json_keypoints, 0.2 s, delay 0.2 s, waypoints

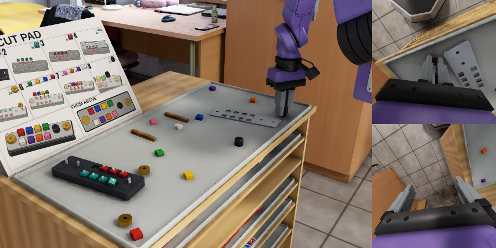R 501 -160 228, 0 0 -100, 0 100 0, 94. L 355 90 27, 0 0 -100, 33 94 0, 12. Base. Camera -256 939 469, 70 -57 -43, -63 -77 -1
{"right": {"points": [500.7, -159.8, 347.5, 500.5, -216.7, 227.5, 500.6, -102.7, 227.6]}, "left": {"points": [355.2, 89.8, 147.2, 360.3, 104.9, 27.2, 349.7, 74.4, 27.3]}, "base": [0.0, 0.0, 0.000]}

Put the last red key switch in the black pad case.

{"right": {"points": [500.1, -159.0, 347.3, 499.9, -216.0, 227.3, 500.0, -102.0, 227.3]}, "left": {"points": [357.0, 139.8, 207.2, 359.6, 149.5, 87.2, 354.7, 129.8, 87.3]}}
